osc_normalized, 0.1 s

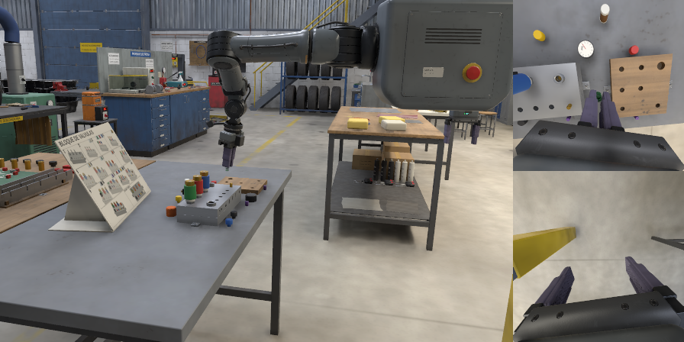R 519 -289 206, 0 0 -100, 0 100 0, 94. L 359 603 124, 7 14 -99, 90 -43 0, 11. Base. Camera -1269 420 485, 97 5 -23, 5 -100 2

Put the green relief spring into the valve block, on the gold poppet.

[0.000, 0.000, 0.000, 0.000, 0.000, 0.000, -1.00, -0.127, 0.082, 0.007, -0.001, -0.004, 0.013, 0.83, 0.000, 0.000, 0.000]
